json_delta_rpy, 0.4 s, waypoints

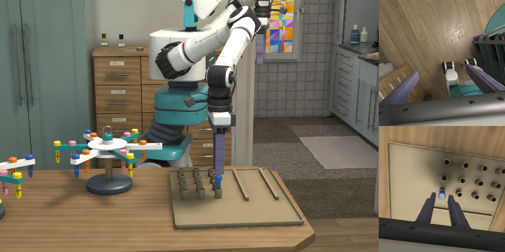R 271 -618 96, 0 -1 -100, -27 96 -1, 33. L 320 190 292, 0 0 -100, 0 -100 0, 128. Base. Camera 495 -2139 620, -19 95 -25, 98 20 0

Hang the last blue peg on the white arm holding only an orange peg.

{"right": {"position": {"x": -0.2, "y": -1.1, "z": -22.2}, "rotation": {"roll": 0.1, "pitch": 0.1, "yaw": 0.5}, "grip": 0.00}, "left": {"position": {"x": 0.0, "y": -0.1, "z": 0.0}}, "base": {"forward": -0.1, "left": 0.0, "turn_left": 0.0}}
